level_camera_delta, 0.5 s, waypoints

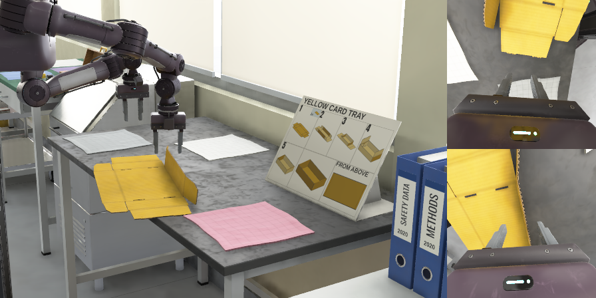R -179 634 2192, -2 100 0, 99 2 14, 65. L -320 582 2424, 0 100 0, -95 0 -31, 40. Base. Camera 1523, 0 28 96, 100 0 0

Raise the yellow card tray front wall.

R472472460503549491503 L500500500 B500500500
